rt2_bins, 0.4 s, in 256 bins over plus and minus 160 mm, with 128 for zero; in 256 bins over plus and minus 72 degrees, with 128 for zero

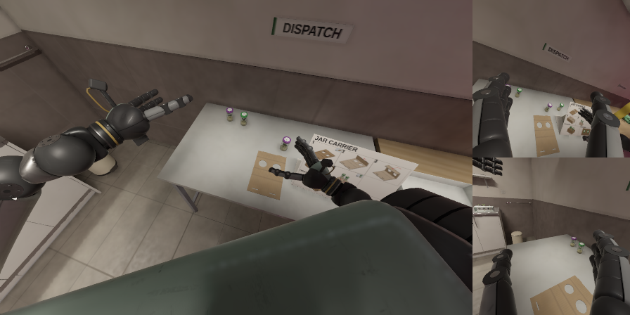R 375 -276 354, 88 47 -7, 47 -87 15, 126, tips 0 -75 145, 23 74 147, 0 74 147, -23 74 147. L 506 54 558, 60 -79 -7, -71 -57 40, 126, tips 0 76 145, 23 -74 147, 0 -74 147, -23 -74 147. Base. Head -16 56. Camera 119 -16 814, 54 -15 -83, -27 -96 0

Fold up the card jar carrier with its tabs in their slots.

0 129 127 128 128 128 128 0 128 128 128 128 128 128 128 128 128 128 128 128 129 127 128 128 128 128 0 128 128 128 128 128 128 128 128 128 128 128 128 125 130 130 128 128
